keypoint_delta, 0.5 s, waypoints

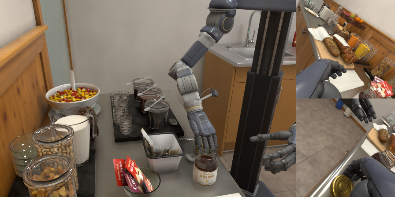R 204 531 753, 1 100 0, 39 0 -92, 67, tips 15 6 125, 21 87 126, 4 88 125, -12 87 122, -28 88 109. L 325 425 600, -97 26 5, 5 0 100, 88, tips 15 5 124, 21 -98 125, 4 -98 125, -13 -99 121, -28 -99 105. Camera 546, 0 41 91, 100 0 0

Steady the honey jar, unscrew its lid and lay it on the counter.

R499486502503500497498500505t500500500i500500500m500501500r500501500l500502500 L500500500500500505500500496t500500500i500500500m500499500r500500500l500500500
